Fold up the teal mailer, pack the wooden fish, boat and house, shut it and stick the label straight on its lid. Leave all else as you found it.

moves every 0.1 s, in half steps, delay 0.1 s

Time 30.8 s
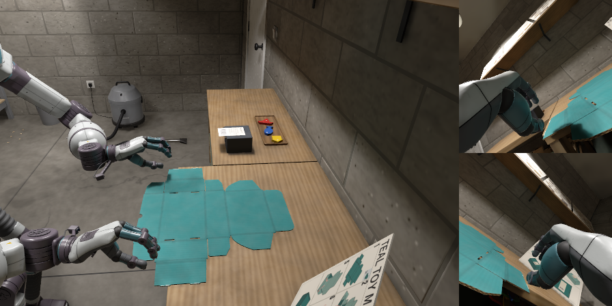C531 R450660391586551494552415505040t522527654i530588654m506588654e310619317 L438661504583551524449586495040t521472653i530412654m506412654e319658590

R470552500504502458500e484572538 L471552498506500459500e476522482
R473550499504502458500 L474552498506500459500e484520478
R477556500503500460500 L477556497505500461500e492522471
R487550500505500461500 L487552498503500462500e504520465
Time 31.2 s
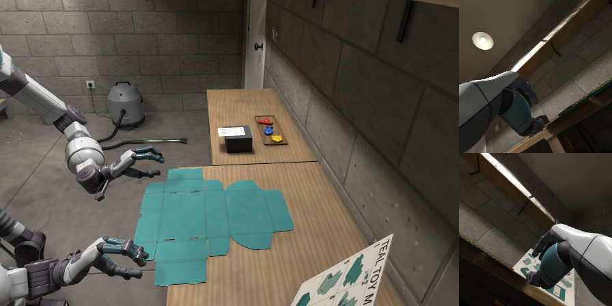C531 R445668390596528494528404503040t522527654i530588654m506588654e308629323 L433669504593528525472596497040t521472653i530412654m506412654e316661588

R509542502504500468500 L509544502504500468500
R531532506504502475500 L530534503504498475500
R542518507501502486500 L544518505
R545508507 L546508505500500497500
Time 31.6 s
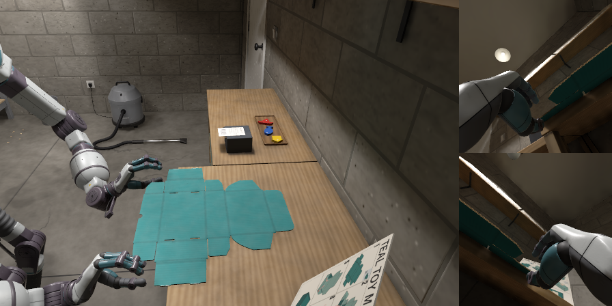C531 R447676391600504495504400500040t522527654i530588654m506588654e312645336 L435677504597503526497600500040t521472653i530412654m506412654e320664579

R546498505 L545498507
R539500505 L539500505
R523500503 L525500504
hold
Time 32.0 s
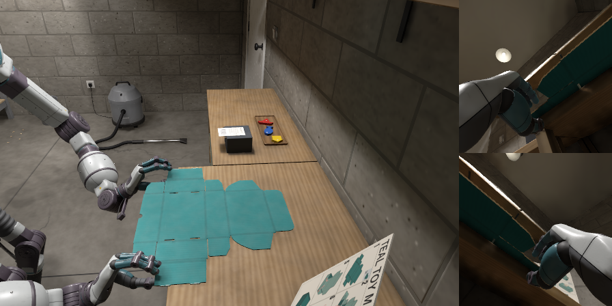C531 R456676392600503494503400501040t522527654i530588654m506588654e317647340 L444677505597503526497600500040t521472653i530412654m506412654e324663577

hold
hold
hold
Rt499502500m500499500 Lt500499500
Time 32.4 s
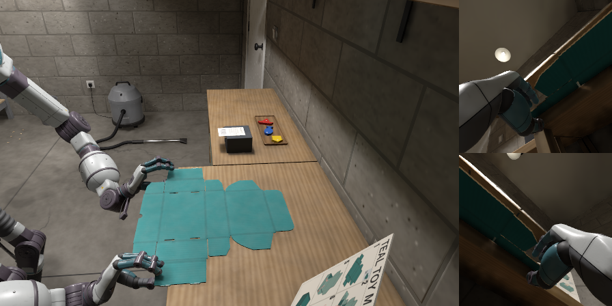C531 R456676392600503494503400500040t522527654i530588654m506588654e317647340 L445677505597503526497600500040t521472653i530412654m506412654e324664577

Rt499505500i500496500m500496500 Lt500496500i500503500m500504500
Rt500506500i500495500m500495500 Lt500495500i500504500
Rt500506500i500495500m500495500 Lt500495500i500504500m500504500
Rt500505500i500495500m500495500 Lt500496500i500504500m500504500
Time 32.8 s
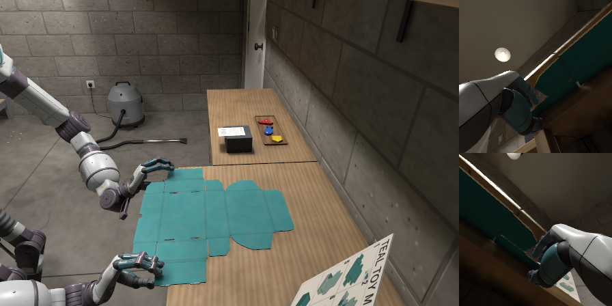C531 R456676392600503494503400500031t521532654i529584655m506584654e317647340 L445677505597503526497600499033t521468653i530415654m506415654e324664577

Rt500505500i500495500m500495500 Lt500496500i500504500m500504500
Rt500505500i500495500m500495500 Lt500496500i500504500m500504500
Rt500505500i500495500m500495500 Lt500496500i500504500m500504500
Rt500505500i500495500m500495500 Lt500496500i500504500m500504500
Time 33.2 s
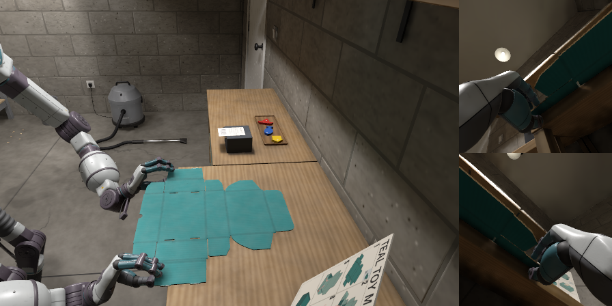C531 R456676392600503494503400500019t522539654i529578655m506578655e317647340 L445677505597503526497600499023t522463653i530420654m506420654e324664577

Rt500505500i500495500m500495500 Lt500496500i500504500m500504500
Rt500505500i500495500m500495500 Lt500496500i500505500m500504500
Rt500505500i500495500m500495500 Lt500496500i500505500m500504500
Rt500505500i500495500m500495500 Lt500496500i500505500m500504500
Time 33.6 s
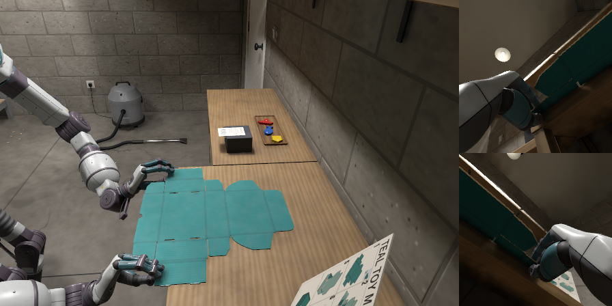C531 R456676392600503494503400500006t522545654i529571655m506571655e317647340 L445677505597503526497600499013t522458653i530425655m506425654e324664577

Rt500506500i500494500m500495500 Lt500496500i500505500m500505500
Rt500502499i500498499m500499499 Lt499495500i500505500m500505500
Rt501514495i500492497m500497498 Lt499495500i500505500m500505500
Rt502524489i500486493m500493495 Lt500495500i500505500m500505500
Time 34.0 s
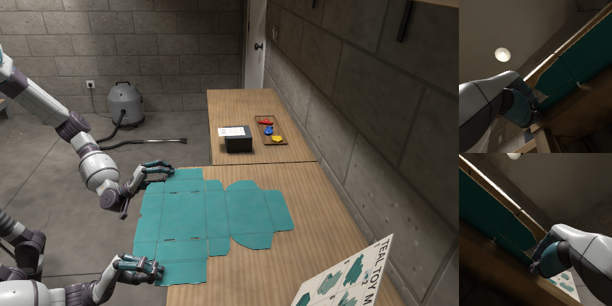C531 R456676392600503494503400500000t522547654i529568655m506568655e317647340 L445677505597503526497600499002t521453653i530431655m506431654e324664577

Rt503529487i499482492m501491496 Lt500498499i500502499m500500499
Rm501491496 Lt502486495i500509496m500504498
Ri499482492m501491496 Lt503475490i500516493m500507496
Lt504471487i499519491m500509495
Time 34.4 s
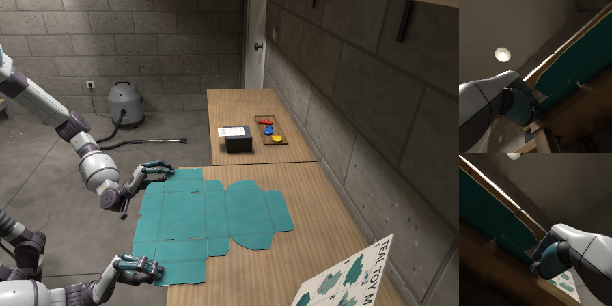C531 R456676392600503494503400501000t521550653i528567654m506568654e317647340 L445677505597503526497600499000t521452653i530433655m506432654e324664577

R501486498500500513500 L501488498499500512500
R502468497498500529500 L501470498497498528500i499520491m501510495e489488532
R502454497497500538500 L500454497497498538500t504472488
R500454497495498539500 L498454499497500540500
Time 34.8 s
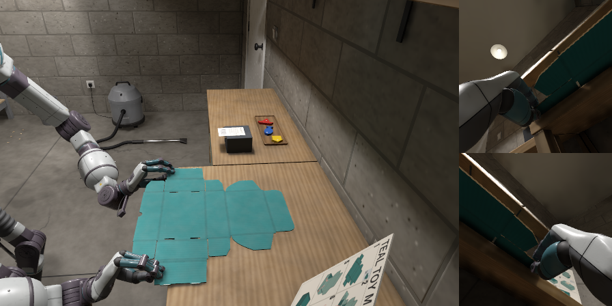C531 R457673391599512494512401501000t521550653i527567654m506567654e315643336 L445675505596512526488599498000t522450653i530433654m505433654e323663579

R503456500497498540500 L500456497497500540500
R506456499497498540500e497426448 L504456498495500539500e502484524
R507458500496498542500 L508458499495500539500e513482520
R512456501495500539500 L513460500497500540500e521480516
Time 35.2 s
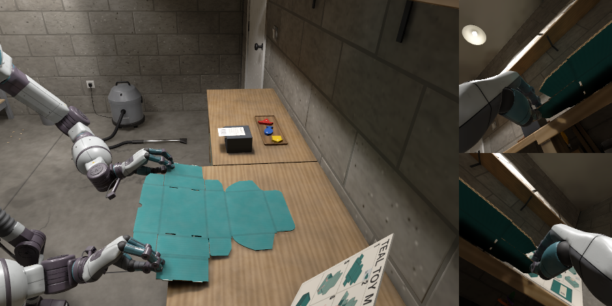C531 R457666391592539494540408504000t522549653i527567654m506567654e313630325 L445667504588539526460592495000t522452653i534435654m506433653e321660585

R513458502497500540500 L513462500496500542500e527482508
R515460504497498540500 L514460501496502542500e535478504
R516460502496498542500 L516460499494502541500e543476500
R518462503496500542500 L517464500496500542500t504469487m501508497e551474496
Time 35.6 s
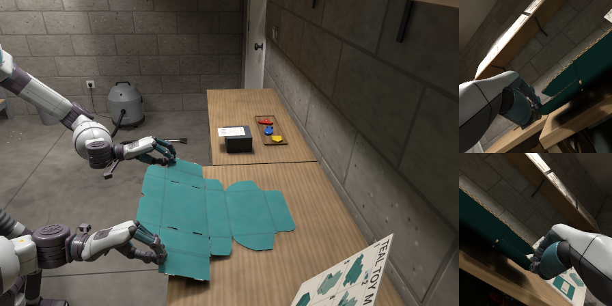C531 R459658391577563492564423507000t522549653i527567654m506566653e317616318 L447660505573563524436577493000t522452653i534435654m506434653e327656587

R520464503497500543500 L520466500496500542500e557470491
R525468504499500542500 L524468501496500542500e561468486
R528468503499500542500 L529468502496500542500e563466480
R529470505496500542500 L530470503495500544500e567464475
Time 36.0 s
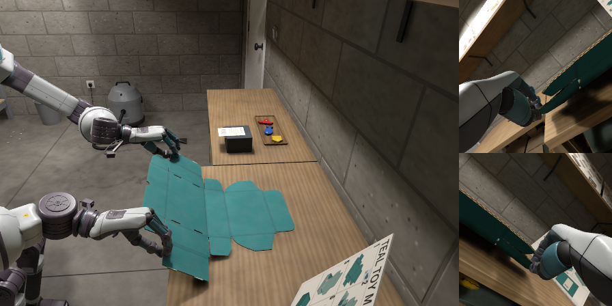C531 R463651391553584490585447509000t522549653i527567654m506566653e329603316 L451653505550584522415553491000t522453654i534435654m507434654e340648585

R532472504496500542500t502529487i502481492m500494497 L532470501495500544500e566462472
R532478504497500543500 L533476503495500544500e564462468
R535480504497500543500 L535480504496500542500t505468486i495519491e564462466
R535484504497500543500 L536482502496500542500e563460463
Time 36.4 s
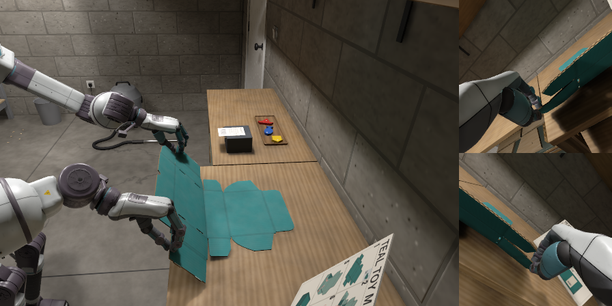C531 R469646392527595487596474510000t522549653i527567654m506566653e342599322 L456648505524595518404526490000t522453654i534434654m507434654e353641579

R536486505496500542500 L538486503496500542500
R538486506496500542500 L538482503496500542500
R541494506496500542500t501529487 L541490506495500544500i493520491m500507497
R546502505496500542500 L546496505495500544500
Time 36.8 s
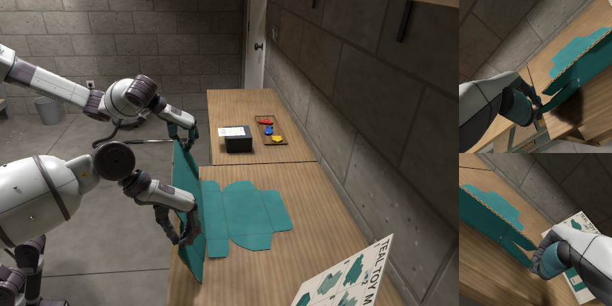C531 R474644392502599485599500511000t522548653i527567654m506566653e354599329 L462645506499599516401501489000t523453654i536435654m507434654e363635573

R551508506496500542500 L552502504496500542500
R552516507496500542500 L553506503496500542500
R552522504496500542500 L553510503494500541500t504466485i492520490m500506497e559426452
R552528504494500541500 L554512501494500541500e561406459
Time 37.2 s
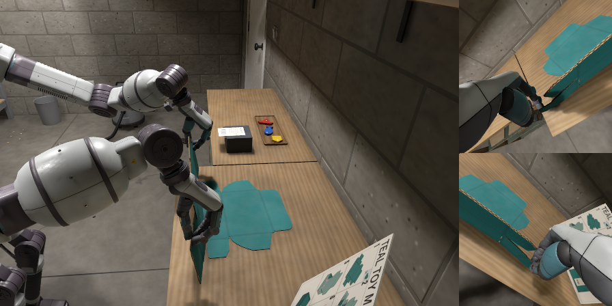C531 R484641394471594482594532511000t522548653i527567654m506565653e378596351 L471645507467594513406468490000t523455654i536436654m507434653e378620559

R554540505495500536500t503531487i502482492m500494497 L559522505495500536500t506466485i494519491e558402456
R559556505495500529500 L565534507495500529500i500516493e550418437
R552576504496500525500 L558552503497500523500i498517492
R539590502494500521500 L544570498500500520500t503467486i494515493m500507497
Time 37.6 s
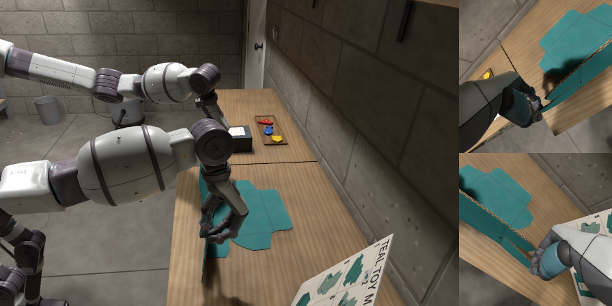C531 R493642395452585480586551510000t522545654i527563652m506562651e390591369 L481646509448585510415449491000t523455654i535437654m506435653e387604551

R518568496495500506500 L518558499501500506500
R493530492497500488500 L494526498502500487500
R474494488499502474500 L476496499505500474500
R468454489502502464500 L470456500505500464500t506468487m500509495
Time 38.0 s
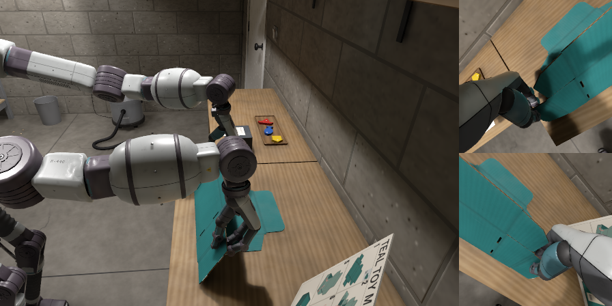C531 R498654396447582479582556510000t521547653i527564653m505565652e395593379 L486655508443582509418444492000t519454653i531438653m506434654e389603544

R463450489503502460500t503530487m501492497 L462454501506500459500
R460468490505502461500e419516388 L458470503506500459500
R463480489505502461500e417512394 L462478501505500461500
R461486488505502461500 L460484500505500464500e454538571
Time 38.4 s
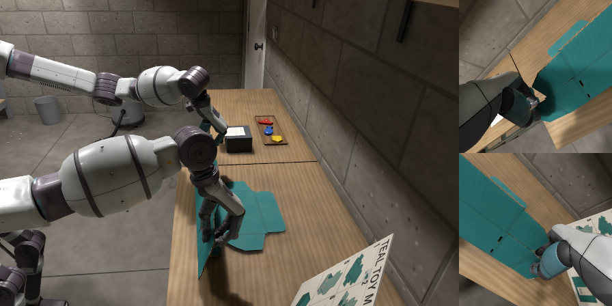C531 R492644395471594480594531511000t522547653i527565653m506564652e380597355 L480646507468594512405469490000t519453653i531437653m505434654e380613562

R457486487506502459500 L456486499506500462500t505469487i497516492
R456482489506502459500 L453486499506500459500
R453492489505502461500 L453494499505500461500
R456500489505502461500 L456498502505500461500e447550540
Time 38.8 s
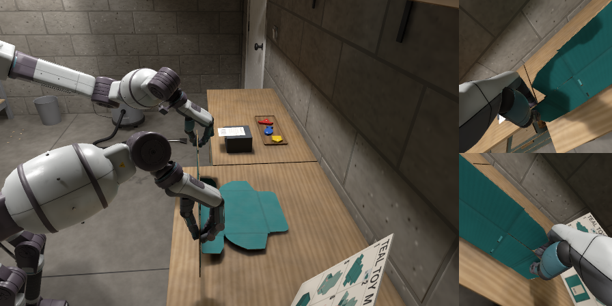C531 R484641394502599484599499511000t522547653i527565653m506564652e360599333 L472643506500599515401501490000t519453653i525436653m505435653e368623577

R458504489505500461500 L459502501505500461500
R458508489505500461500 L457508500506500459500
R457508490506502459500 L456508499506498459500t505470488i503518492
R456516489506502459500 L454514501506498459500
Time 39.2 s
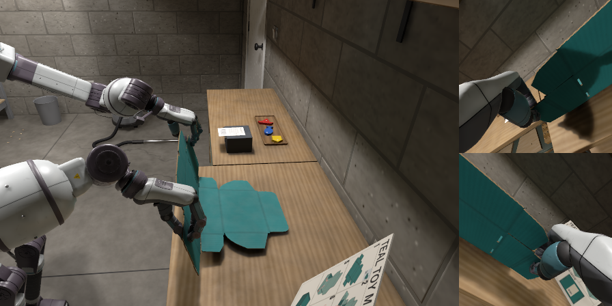C531 R477641394526596487596475511000t522547653i527565653m506564652e347600325 L466642506524596518404526490000t519453653i525436653m505435653e360631583

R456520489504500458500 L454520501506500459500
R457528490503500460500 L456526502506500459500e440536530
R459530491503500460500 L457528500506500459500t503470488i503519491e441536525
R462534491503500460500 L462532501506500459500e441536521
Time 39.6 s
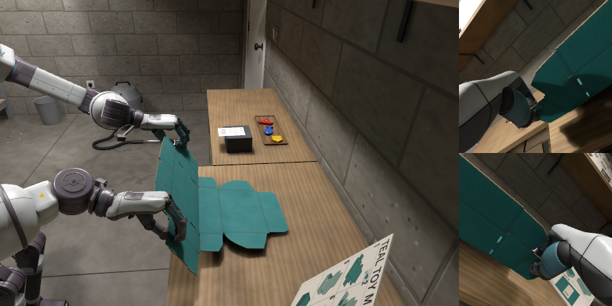C531 R469644393555583490583445508000t522547653i527565653m506564653e329605317 L457646505552583521417555491000t519453653i526436653m505435653e346640589

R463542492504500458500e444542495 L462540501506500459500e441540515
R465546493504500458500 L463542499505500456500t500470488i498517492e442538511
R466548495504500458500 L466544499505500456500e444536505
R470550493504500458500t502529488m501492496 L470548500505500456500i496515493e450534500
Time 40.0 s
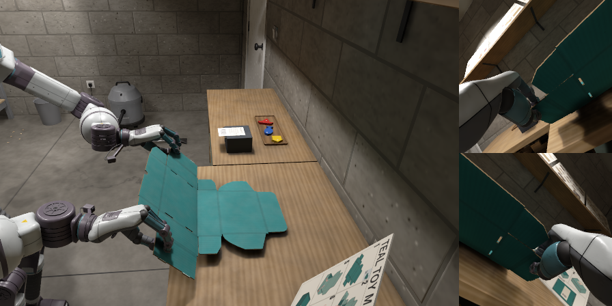C531 R462651392577564492564424506000t522547653i527565653m506564653e319614318 L450653504573564524436576493000t521453653i534437654m505434653e335648591

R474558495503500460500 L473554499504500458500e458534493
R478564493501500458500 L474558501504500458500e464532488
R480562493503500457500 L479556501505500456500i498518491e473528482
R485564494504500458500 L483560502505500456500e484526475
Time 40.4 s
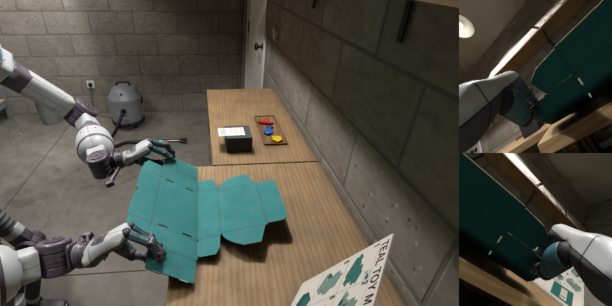C531 R458661391592540494540408504000t522547653i527565653m507564653e312630325 L446663504588540525460592495000t520452653i529436654m505434653e328655588

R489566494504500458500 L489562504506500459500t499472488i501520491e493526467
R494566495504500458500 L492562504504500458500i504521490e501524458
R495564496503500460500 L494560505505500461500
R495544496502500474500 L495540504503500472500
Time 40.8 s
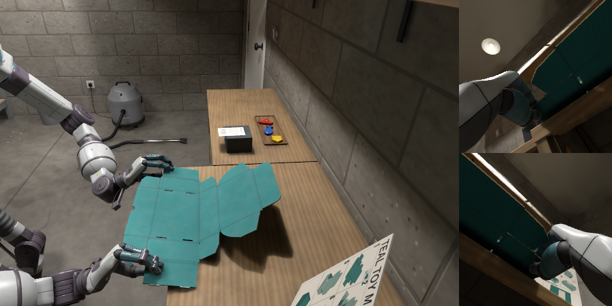C531 R456671391599515494515401501000t522547653i527564653m507564652e313642334 L445673503595515526485599498000t521452653i528435654m505435653e328659582

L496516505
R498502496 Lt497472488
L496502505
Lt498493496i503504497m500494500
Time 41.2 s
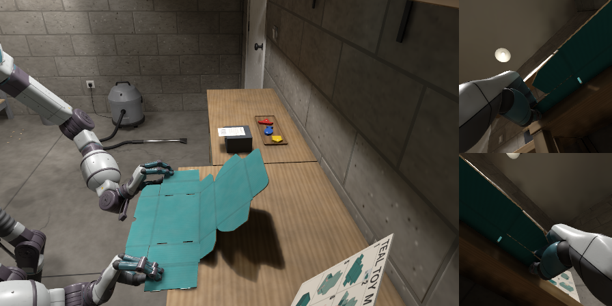C531 R456676391600503494503400500000t522547653i527564653m507564652e316648341 L444677503596503526497600499000t521452653i526435653m505435653e329661577

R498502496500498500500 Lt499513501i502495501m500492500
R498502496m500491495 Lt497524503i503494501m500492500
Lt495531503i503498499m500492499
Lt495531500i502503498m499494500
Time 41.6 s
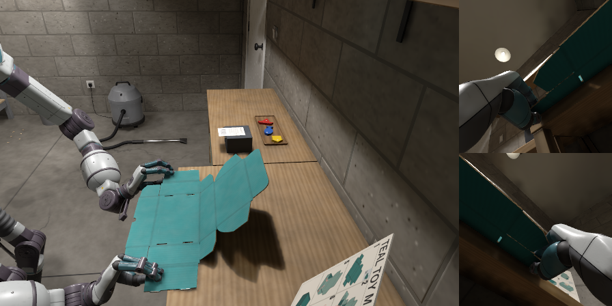C531 R456676391600503495503400500000t522547653i527564653m506564652e316648340 L444678504596504527496600500020t518469655i529430654m505427653e328661578

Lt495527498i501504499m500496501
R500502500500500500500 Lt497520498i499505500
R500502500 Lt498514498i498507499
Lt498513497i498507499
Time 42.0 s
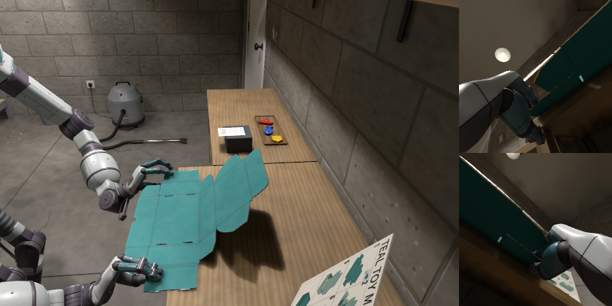C531 R456676391600503495503400500000t522547653i527564653m506564652e316648340 L444677504596504526497600499054t513502654i530433654m505421653e328661578

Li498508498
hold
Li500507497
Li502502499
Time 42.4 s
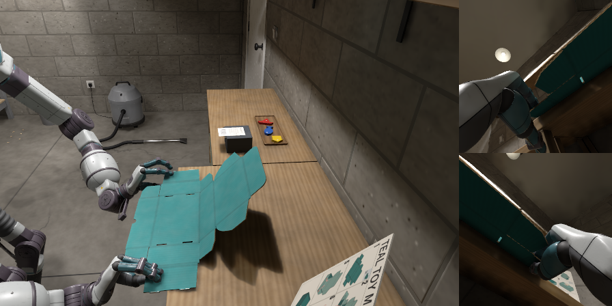C531 R456676391600503495503400500000t522547653i527564653m506564652e316648341 L444677504596503526497600499063t511512651i528436654m505421653e328661578

Rt502523491i501486494m501493496 L497502500i503497500
Rt501509497i501495498m500497498 L479502494i503494501
Rt500499500i500501500m499500500 L458500489500502500500i503494500
Rm499500500 L446498485500504500500i500499499
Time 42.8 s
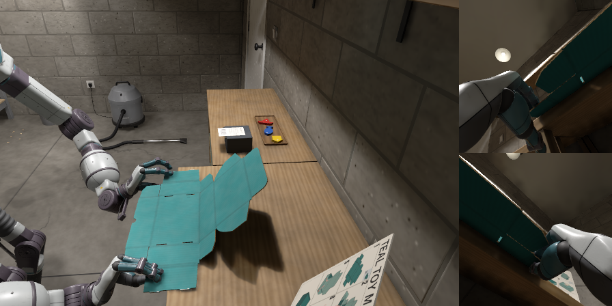C531 R456676391600503495503400500000t522546654i528565653m506565652e316648340 L441677503596504526496600499065t511512651i531431654m505421653e326661579

Rm500501500 L446496485i498503499m500499501
Rt500500499i500501500 L461488488497496508500i498505500
R500502500t500498500i500502500m501502500 L479478491492488517500m501499501e486506502
R490502500500498500500t500493500i500507500m501507500 L492466494489482524500m501499500
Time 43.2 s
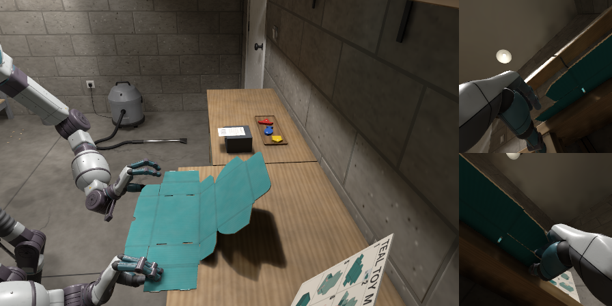C531 R456676391600503495503400500002t522545653i527567653m506567653e316648340 L432676501596508527492600498065t511512651i530434654m505420654e321663581

R480502500500496500500t500491500i501514501m500512501 L498462493488480529500
R464500501500492500500t500490500i502515501m500514501 L501460496487478530500
R452500501500490500500t500491500i502512501m500512502 L501460496487476530500
R443500499500488500500m500507501 L501460496490476530500
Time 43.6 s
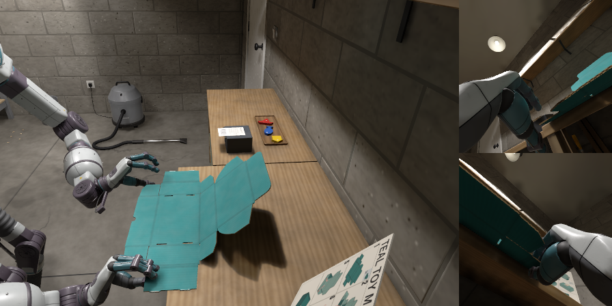C531 R452676391600503498503400500022t521536653i528580654m506579653e313646338 L431670500589527537476596488064t511512651i530435654m506420654e320665578

R444500501501488498500 L501460496490478530500e514514455
R450500507501490498500 L501460498487476530500e519510452
R457500517500492500500 L504462498487476530500e522512441
R471500535500494500500 L508462499485478529500e512518431
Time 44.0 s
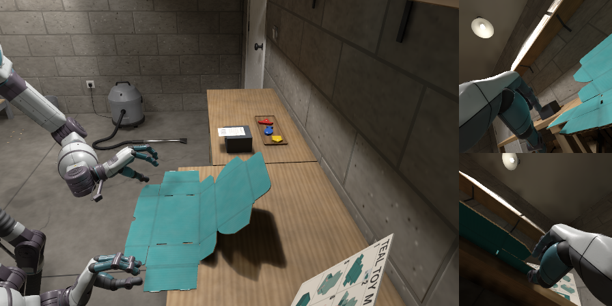C531 R439676392600503506503400500035t521531653i529586654m506585654e307640331 L431661500571552548456586472064t511512651i530435654m506420654e323668566

R482502557 L510464500484482528500e501526423
R490502570 L518466506478490526500e500518440
R493500572500500497500 L528474513470500523500e507506468
R493500572 L534474518467504520500e515496486
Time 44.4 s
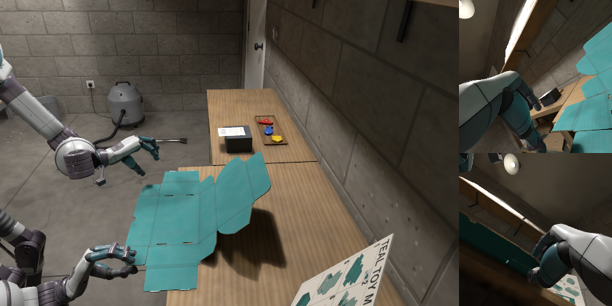C531 R435676402600503508503400500035t521531653i529586654m506586654e306644334 L432656501555569548445573459064t511512651i530435654m506420654e324672555

R494502571500500497500 L534478518467506520500
R492500570 L535476517466506519500e525490494
R492500570 L534478515466506519500e532484501
R492500570501498498500 L534478518466506519500e532484497
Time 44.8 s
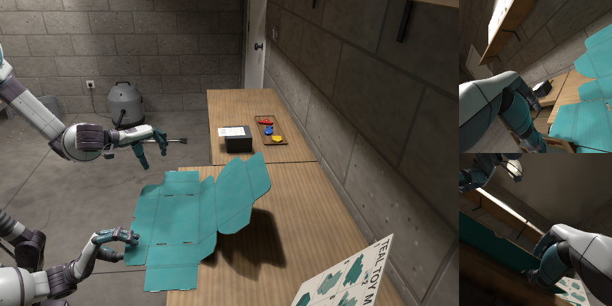C531 R434676417600501508501400500035t521531653i529586654m506586654e307651341 L439652503545585527434552445064t511512651i530435654m506420654e328670552

R493502572 L534478518466506519500e528488486
R491502571 L538486516466506519500e523492483
R492500567498500499500 L540490513466508515500e526484502
R495500544 L547506508466512509500e522476537
